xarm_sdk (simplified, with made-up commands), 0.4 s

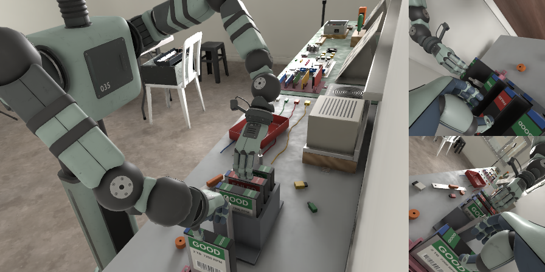R 507 -205 181, -1 8 -100, 0 100 8, 37, tips 12 14 105, 18 64 105, 3 64 105, -10 65 102. L 509 -14 188, -1 -7 -100, 0 100 -7, 29, tips 12 -19 104, 18 -60 105, 3 -60 105, -11 -61 102. Base. Camera 758 -570 650, -46 73 -51, 87 48 -11
right.set_servo_cartesian([506.6, -205.0, 181.3, 175.4, -0.8, 179.8])
right.set_gripper_position(390)
right.move_thumb(12.0, 14.4, 104.5)
right.move_index(17.8, 63.6, 105.0)
right.move_middle(2.9, 64.5, 105.0)
right.move_ring(-10.5, 64.8, 102.1)
left.set_servo_cartesian([509.4, -13.8, 188.1, -176.0, -0.6, 179.8])
left.set_gripper_position(302)
left.move_thumb(12.4, -18.8, 104.2)
left.move_index(17.8, -60.2, 105.2)
left.move_middle(3.0, -59.9, 104.8)
left.move_ring(-10.9, -61.0, 102.1)
base.move(0.0, 0.0, 0.0)

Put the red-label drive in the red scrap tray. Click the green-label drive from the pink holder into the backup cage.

right.set_servo_cartesian([506.0, -205.2, 180.1, 175.4, -0.8, 179.7])
right.set_gripper_position(395)
right.move_thumb(12.1, 14.1, 104.5)
right.move_index(17.8, 63.8, 105.1)
right.move_middle(2.9, 64.6, 105.0)
right.move_ring(-10.5, 64.2, 102.1)
left.set_servo_cartesian([508.3, -13.2, 186.1, -175.3, -0.3, 180.2])
left.move_thumb(12.2, -18.8, 104.1)
left.move_index(17.7, -59.3, 105.1)
base.move(-0.2, 0.1, 0.0)
